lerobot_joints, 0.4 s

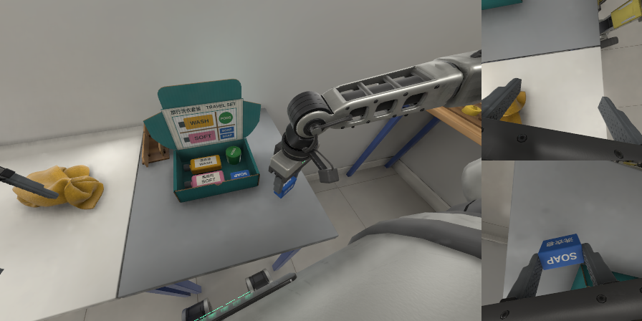R joints 99 66 -116 136 -101 76 -128, 296 -236 884, 0 -2 -100, -33 95 -2, 56. L joints 107 78 -103 125 -77 82 -73, 339 267 981, 0 -21 -98, -87 49 -10, 110. Torso joints 405. Base. Head -23 50. Camera 110 -30 1273, 59 -25 -77, -38 -92 0
{"right_j1.pos": 98.8, "right_j2.pos": 66.2, "right_j3.pos": -116.1, "right_j4.pos": 136.1, "right_j5.pos": -100.9, "right_j6.pos": 76.0, "right_j7.pos": -128.4, "right_grip.pos": 51, "left_j1.pos": 106.7, "left_j2.pos": 77.6, "left_j3.pos": -102.6, "left_j4.pos": 125.3, "left_j5.pos": -76.5, "left_j6.pos": 82.3, "left_j7.pos": -73.2, "left_grip.pos": 100, "t1.pos": 405.3, "forward.pos": 0.0, "left.pos": 0.0, "turn_left.pos": 0.0, "pan.pos": -22.6, "tilt.pos": 50.4}

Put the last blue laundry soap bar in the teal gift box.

{"right_j1.pos": 104.9, "right_j2.pos": 50.7, "right_j3.pos": -110.3, "right_j4.pos": 122.4, "right_j5.pos": -87.3, "right_j6.pos": 81.7, "right_j7.pos": -112.5, "right_grip.pos": 48, "left_j1.pos": 106.6, "left_j2.pos": 77.6, "left_j3.pos": -102.6, "left_j4.pos": 125.3, "left_j5.pos": -76.6, "left_j6.pos": 82.2, "left_j7.pos": -73.2, "left_grip.pos": 100, "t1.pos": 405.6, "forward.pos": 0.0, "left.pos": 0.0, "turn_left.pos": 0.0, "pan.pos": -22.6, "tilt.pos": 50.4}
